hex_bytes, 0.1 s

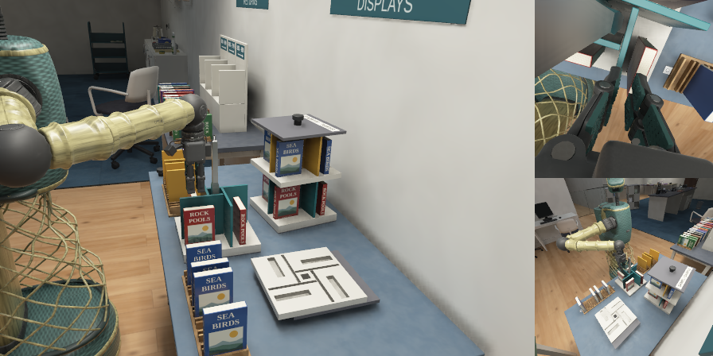R -197 506 1118, 1 100 1, 31 1 -95, 17. Base. Camera 725, 1 39 92, 100 -4 0

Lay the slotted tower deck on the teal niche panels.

88B913804800800800852800800800
